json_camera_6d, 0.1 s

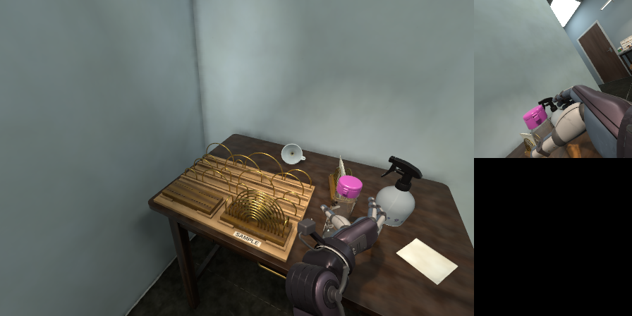R 233 101 468, 17 -38 91, 95 -18 -26, 81, tips 12 -7 104, 18 86 105, 3 86 105, -11 87 102, -24 86 87. Base. Head 14 32. Camera 1267, 0 -85 -53
{"arm": {"position": [0.233, 0.101, 0.468], "rotation": [-0.262, -0.907, -0.330, 0.950, -0.181, -0.255], "gripper": 0.081, "thumb": [0.012, -0.007, 0.104], "index": [0.018, 0.086, 0.105], "middle": [0.003, 0.086, 0.105], "ring": [-0.011, 0.087, 0.102], "little": [-0.024, 0.086, 0.087]}, "base": [0.000, 0.000, 0.000], "head": [0.238, 0.559]}

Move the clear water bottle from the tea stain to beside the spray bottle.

{"arm": {"position": [0.238, 0.114, 0.484], "rotation": [-0.068, -0.928, -0.365, 0.989, -0.016, -0.146], "gripper": 0.081, "thumb": [0.013, -0.007, 0.104], "index": [0.018, 0.087, 0.105], "middle": [0.003, 0.086, 0.105], "ring": [-0.011, 0.087, 0.102], "little": [-0.024, 0.086, 0.087]}, "base": [0.000, 0.000, 0.000], "head": [0.238, 0.559]}
